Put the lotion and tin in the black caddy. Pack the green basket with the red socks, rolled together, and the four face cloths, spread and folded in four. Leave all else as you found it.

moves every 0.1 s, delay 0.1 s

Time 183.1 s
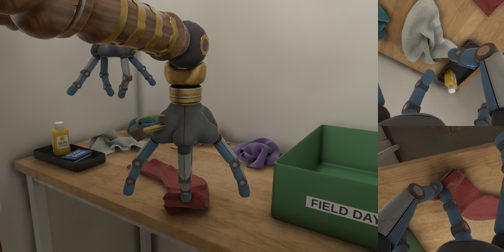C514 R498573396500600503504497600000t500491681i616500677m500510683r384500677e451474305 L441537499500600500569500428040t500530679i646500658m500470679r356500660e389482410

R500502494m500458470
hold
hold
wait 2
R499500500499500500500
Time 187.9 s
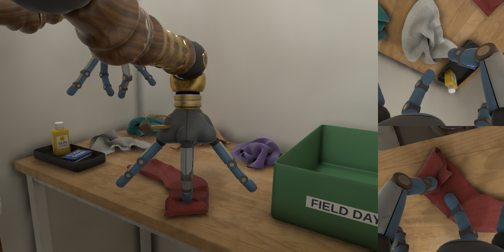C514 R498579409499598482504518598026t500477679i646500658m500523679r361500664e467482326 L442537499500600500569500428040t500530679i646500658m500470679r356500660e389482410

R499492500
R500487500r495500496
R500484499501500500500r494500495
R499486497503500500500
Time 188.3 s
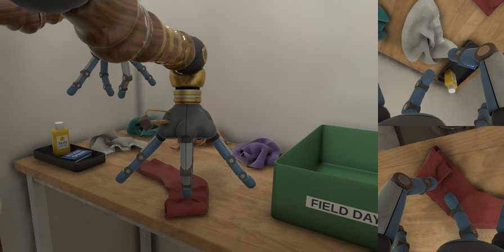C514 R498576410500598482504518598026t500477679i646500658m500523679r363500665e467482326 L441537499500600500569500428040t500530679i646500658m500470679r356500660e389482410

R499489494506500500500r495500496
R500492491508500499500r495500496
R499494488510500499500r495500496
R499495487511500499500r496500496
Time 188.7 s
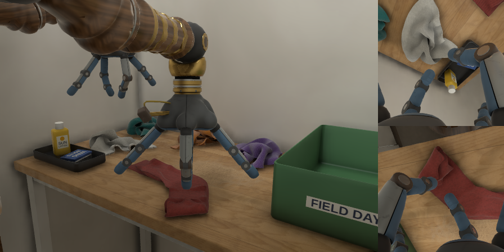C514 R498571408500600491504509599026t500477679i646500658m500523679r358500661e462480319 L442538499500600500569500428040t500530679i646500658m500470679r356500660e389482410

R499496488510500500500
R499497489509500500500r497500497
R500497490509500499500r497500497
R500497492507500499500
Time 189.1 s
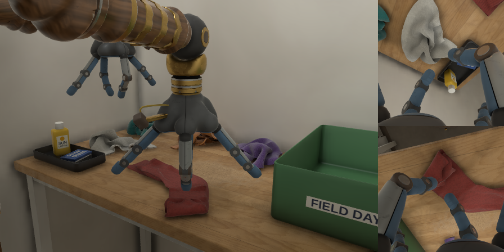C514 R498569403500600506504494600026t500477679i646500658m500523679r358500661e454476308 L441537499500600500569500428040t500530679i646500658m500470679r356500660e389482410

R499497494505500499500e489494492
Rr497500497e493496497
hold
R500500499r497500497
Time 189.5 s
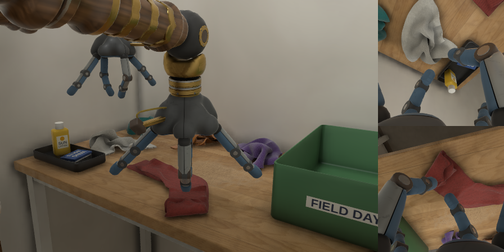C514 R498568401501599514503486599026t500477679i646500658m500523679r359500662e449473303 L442537499500600500569500428040t500530679i646500658m500470679r356500660e389482410

Rr497500497
Rt500502500m500498500r495500495
R499502498t500503499i499500500m500495498
R499505496500498500500t500502500i500500499m500498500
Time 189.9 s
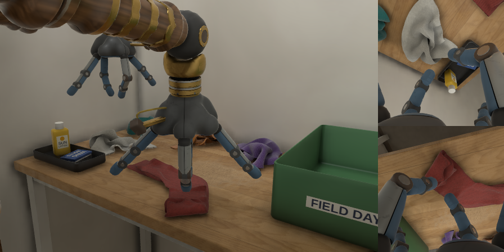C514 R498568401501599514503486599025t500478679i646500658m500522679r360500663e449473303 L442538499500600500569500428040t500530679i646500658m500470679r356500660e389482410

R498507494501496500500t500503499i499500500m500495498r495500495
R498509494501495500500t500500501i501500499m500501501r494500495
R498511493501495500500r495500496
R497512493501495500500m500502501r495500496
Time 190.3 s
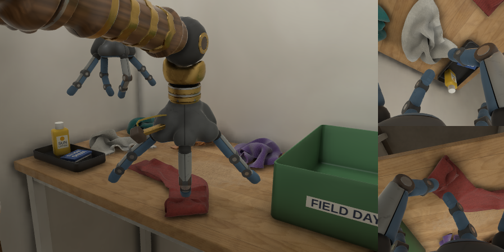C514 R497571399500599514498486599018t500481678i645500658m500518678r360500662e450472301 L441537499500600500569500428040t500530679i646500658m500470679r356500660e389482410

R498513493501496500500r497500497
R499513495501497500500
R498513497
R499512499r496500496
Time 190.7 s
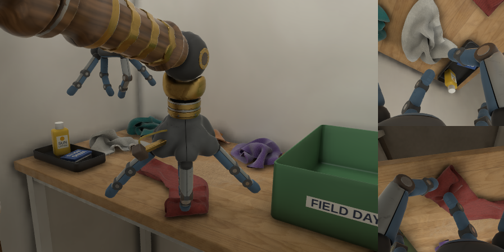C514 R497577397499599515492484598021t500480679i646500657m500520679r357500660e451472300 L441537499500600500569501428040t500530679i646500658m500470679r356500660e389482410

R500509499
R500506499
hold
hold
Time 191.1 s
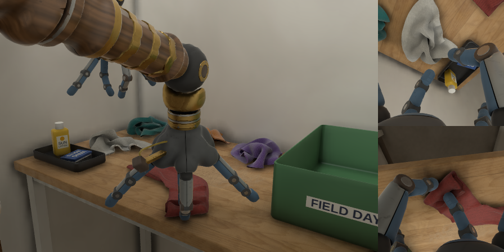C514 R496582397499599516492484598021t500480679i646500657m500520679r357500660e452473301 L442537499500600500569500428040t500530679i646500658m500470679r356500660e389482410

R500500499
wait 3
R500500501t500506500m500495500r497500497
R500501502
R499501502t500506500m500495500
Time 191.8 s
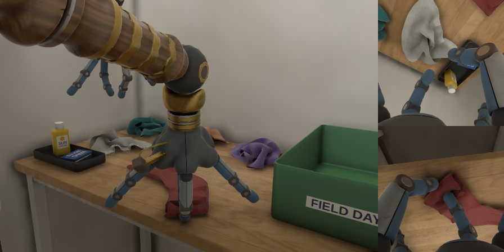C514 R496582397499599516492484598020t500480679i646500657m500520679r357500660e452473301 L441537499500600500569501428040t500530679i646500658m500470679r356500660e389482410

R499501502t500506500m500495500
R499501502t500506500m500495500
R499501502t500506499m500495500
Rt500507499m500495500
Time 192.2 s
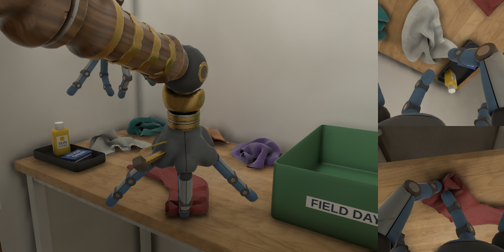C514 R496582399499599516492484598005t500489680i646500657m500513679r358500661e452473302 L441537499500600500569500428040t500530679i646500658m500470679r356500660e389482410

Rt500508500m500499500
Rt500508497m500493496
Rt500516490i497500503m500479488r499500499
Rt500524483i494500505m500467478r503500503
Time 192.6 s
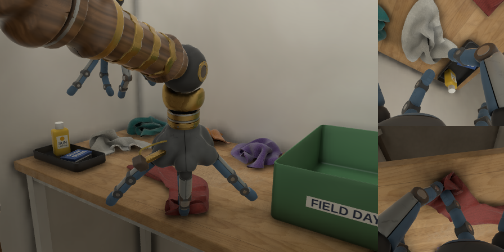C514 R496582399499599516492484598001t500492682i646500657m500512680r358500661e452473302 L441537499500600500569501428040t500530679i646500658m500470679r356500660e389482410

Rt500527480i492500506m500464474r507500505
Ri492500506r508500506
Rt500528481i492500506r508500506
R500500499498500500500t500528481i492500505r508500505
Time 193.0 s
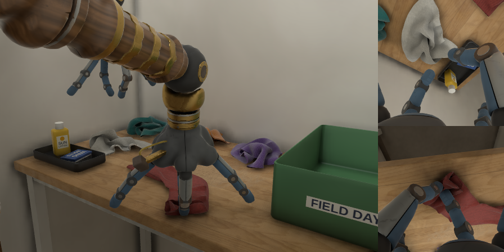C514 R496582399499599516492484598000t500491681i639500663m500510679r364500666e452473302 L441538499500600500569500428040t500530679i646500658m500470679r356500660e389482410

R500499500497500500500i492500505r506500504
R500497502497501500500i492500505
R500494503496501500500i493500504r505500503
R500492504495501500500i493500504m500466475r504500502
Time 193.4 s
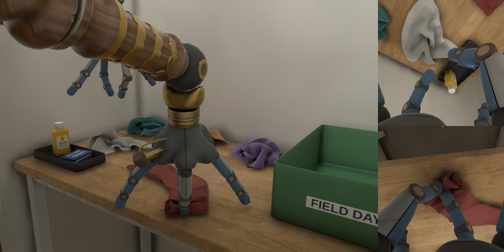C514 R496581400499599513492487599000t500491681i628500670m500510679r372500671e453474304 L441537499500600500569501428040t500530679i646500658m500470679r356500660e389482410

R500492505494501500500i493500504
R501493505494500499500i494500503r503500501
R501493505494500500500i494500503r504500502
R500494506494501500500r504500502
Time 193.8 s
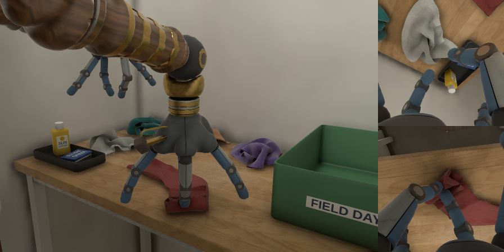C514 R497578401500600505494495600000t500491681i621500674m500510679r376500674e455476308 L442537499500600500569501428040t500530679i646500658m500470679r356500660e389482410

R500495507494501500500r504500502
R501495508494501500500
R502496508494501500500i499500501r502500501
R501497508494501500500r502500501
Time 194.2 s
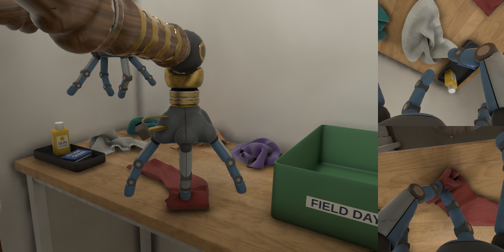C514 R497576405500600495495505600000t500491681i616500676m500509679r382500676e460478314 L442537499500600500569501428040t500530679i646500658m500470679r356500660e389482410

R501498508495500500500
R501499507495500500500
R501500508494501500500
R501501508494501500500
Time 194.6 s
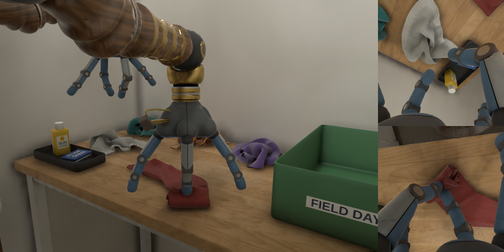C514 R498575408501599487496513599000t500491681i616500677m500509679r383500677e465481321 L442537499500600500569501428040t500530679i646500658m500470679r356500660e389482410

R501501507494501500500
R501502505494501500500
R501504504494501500500
R500505504495500500500
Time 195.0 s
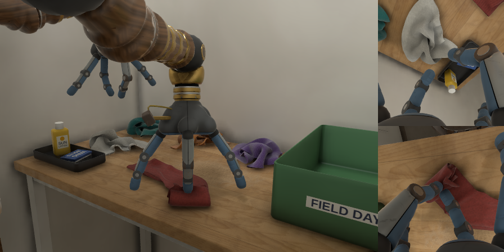C514 R498576411501597477498523597000t500491681i615500677m500509679r383500677e470482329 L442537499500600500569501428040t500530679i646500658m500470679r356500660e389482410

R500505504495500500500
R501504504495501500500
R501503502495501500500
R500503502497501500500
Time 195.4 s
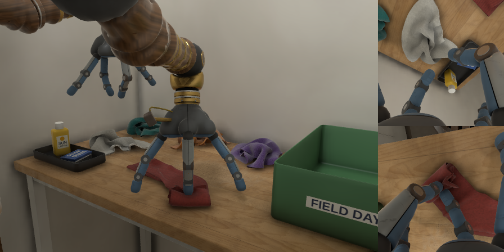C514 R499578413501595469498531595000t500491681i615500677m500509679r383500677e476483336 L441537499500600500569501428040t500530679i646500658m500470679r356500660e389482410

R500502501498501500500
hold
hold
R500500500502500500500m500467476
